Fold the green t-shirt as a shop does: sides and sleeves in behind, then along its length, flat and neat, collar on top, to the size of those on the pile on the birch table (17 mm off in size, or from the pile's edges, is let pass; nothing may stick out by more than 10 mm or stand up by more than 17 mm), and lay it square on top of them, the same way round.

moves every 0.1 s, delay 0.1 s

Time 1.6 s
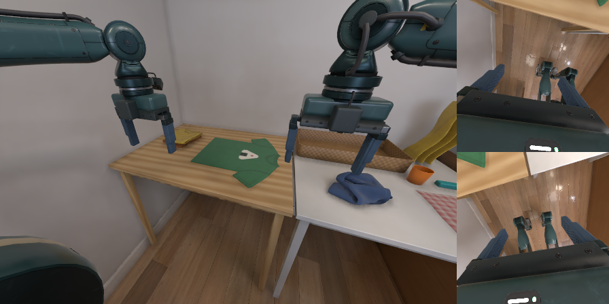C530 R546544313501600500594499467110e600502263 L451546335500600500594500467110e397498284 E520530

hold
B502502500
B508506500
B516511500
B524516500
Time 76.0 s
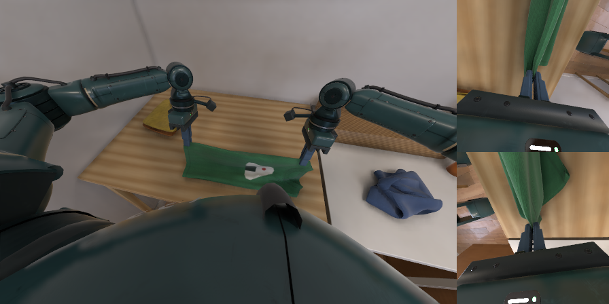C553 R559603318494596475519526595004e614547276 L465602337494596474482473405005e403547312 E514553

R501509507496500501500 L502509508496500501500
R502509508496500501500 L502509508496500501500
R502509508496500501500 L501509507496500502500
R502509508496500501500 L501509507496500502500
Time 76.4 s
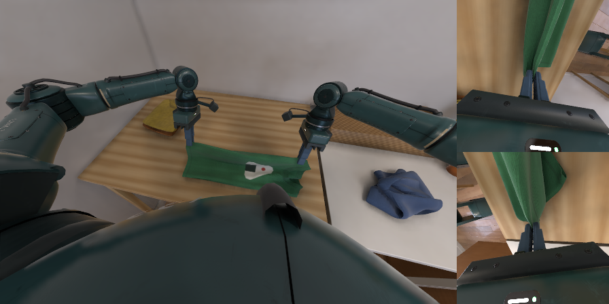C553 R560607322492595468518532593004e611549279 L465606340493594468482467407005e407550314 E514553

R502509508496500501500 L502510508497500501500
R502509508496500501500 L502510508497500501500
R501509507497500500500 L502508507497500501500
R501505504498500500500 L501505504
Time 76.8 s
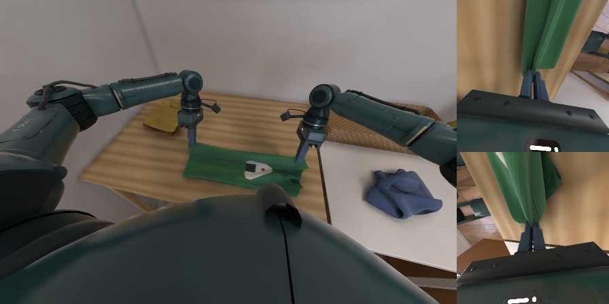C553 R560611325491592463518539591004e607551282 L466610344491592462483461409005e412552317 E514553

hold
R500500500
hold
R500500500
hold
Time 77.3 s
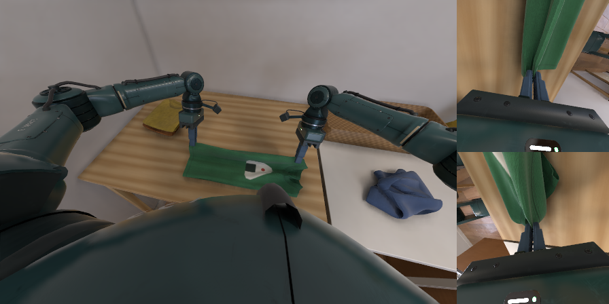C553 R560612326491592462518539590004e605552283 L466611344491592462483461410005e414552317 E514553

hold
R500499501
hold
L500500501499500500500
hold
L500500500
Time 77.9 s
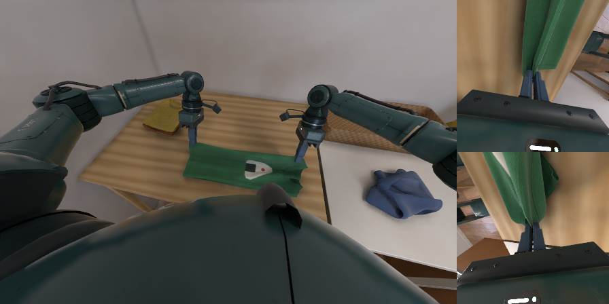C553 R560612326491592462518539590004e605552283 L466611345491592461483460410005e414552317 E514553

hold
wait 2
R500502500499499500500 L500502501
R500504501 L500504502499500500500
R500506502498500501500 L500505502498500500500
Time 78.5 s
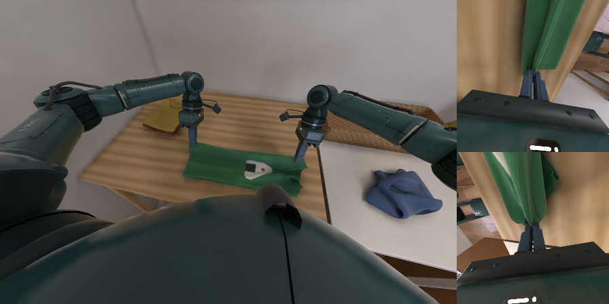C553 R560612326491592461517540590004e605552283 L466611345491592461483460410005e414552318 E514553

R501506502498500501500 L501505502498501501500
R501506503498500500500 L501506503498501501500e507500503
R501507503498500500500 L500507504498500500500e506499503
R501508504497500501500 L500507505498500500500
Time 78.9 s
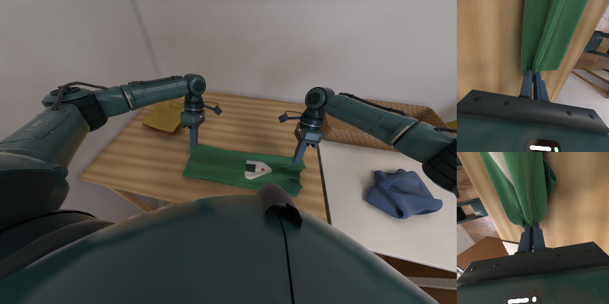C553 R561615327490590458517543589004e602553285 L466614346490590458482457412005e417553319 E514553

R501508505497500501500 L501507506497500501500
R501507506497500500500 L501508506497500501500
R502507506497500500500 L501508506497500501500
R502507507 L501507507498500501500
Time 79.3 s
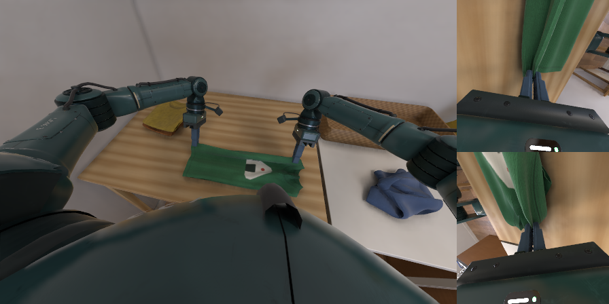C553 R561618330490588454517547587004e598555287 L467617349490588454483453413005e421554320 E514553

R502506508498500500500 L502506508
R502506509 L502506509499500500500
R502506509 L502506509
R502505509 L502505509
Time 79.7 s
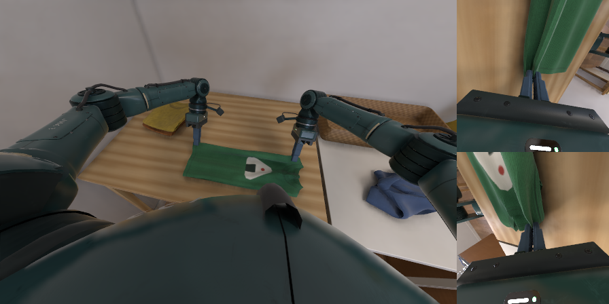C553 R562621333489587452516549585004e592556290 L467620352489587452483451415005e426556321 E514553

R502504509500500500500 L502504510500500501500
R502504509 L502504509
R502504509 L502503508
R502503508 L501503508
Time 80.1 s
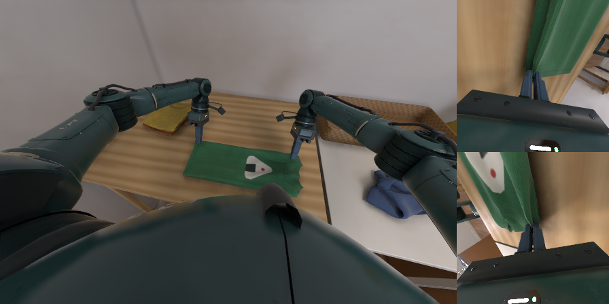C553 R563623337489587451516550585004e586557292 L468622356489587451484450415005e432557323 E514553

R501502508 L501503508
R501502507 L501502507
R501502506 L501501506
R502502505 L501501505
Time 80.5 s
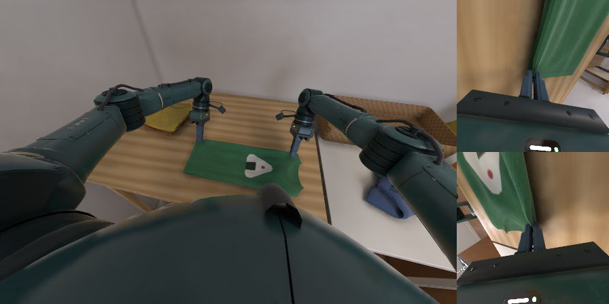C553 R563624340489587452516550585004e580557294 L469623359489587451484450415005e437557323 E514553

R501501504 L501502504
hold
L500500501
hold
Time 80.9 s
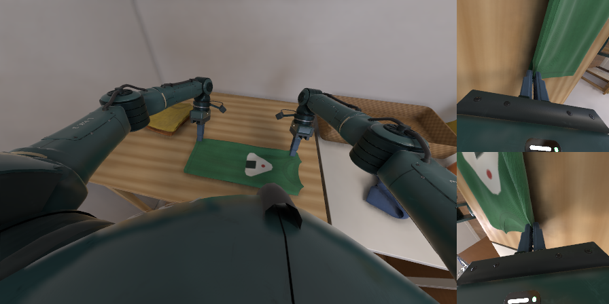C553 R563624342489587452516550585004e575557296 L469623361489587452484450415005e440557324 E514553

hold
R500500500499500501520 L500500500500500500519
hold
hold
hold
